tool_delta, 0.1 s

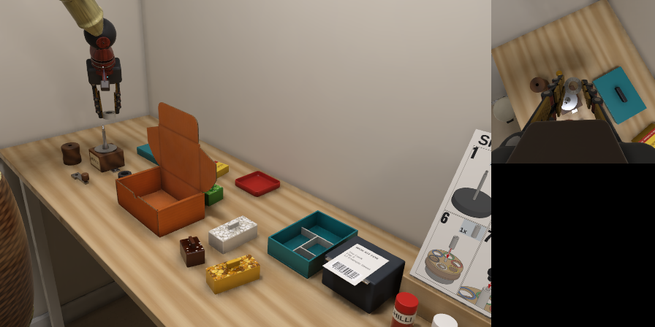R -419 447 1337, -14 89 44, 95 0 31, 37. Base. Camera 625, 1 43 90, 100 -2 0

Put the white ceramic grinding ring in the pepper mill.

R473482479501499499491 B500500500
